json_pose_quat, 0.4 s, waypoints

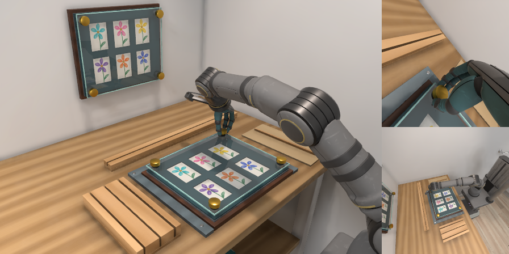R 579 -101 51, 0 1 -100, 14 -99 -1, 20, tips 12 22 104, 20 55 105, 6 55 104. Base. Camera 12 585 511, 64 -62 -45, -68 -73 2
{"arm": {"position": [0.579, -0.101, 0.051], "rotation": [0.007, -0.998, -0.068, -0.003], "gripper": 0.020, "thumb": [0.012, 0.022, 0.104], "index": [0.020, 0.055, 0.105], "middle": [0.006, 0.055, 0.104]}, "base": [0.000, 0.000, 0.000]}

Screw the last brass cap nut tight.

{"arm": {"position": [0.579, -0.099, 0.051], "rotation": [0.000, -0.990, 0.138, -0.001], "gripper": 0.005, "thumb": [0.014, 0.034, 0.101], "index": [0.019, 0.050, 0.104], "middle": [0.005, 0.050, 0.103]}}
